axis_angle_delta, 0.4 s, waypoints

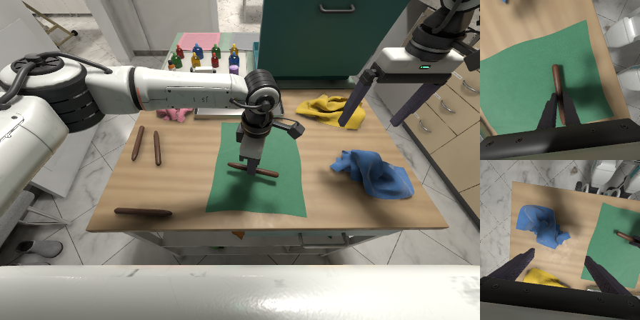R 491 -337 996, 0 0 -100, 0 100 0, 128. L 430 -38 862, 0 0 -100, -96 27 0, 16. Base. Head 0 55. Camera 142 0 1317, 57 0 -82, 0 -100 0

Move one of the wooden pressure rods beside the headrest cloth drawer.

right position: 0.0 0.0 0.0
left position: 0.3 -1.6 -0.4; rotation: 0.01 -0.04 1.00 8.6; gripper: 0.0
base: 0.0 0.0 0.0
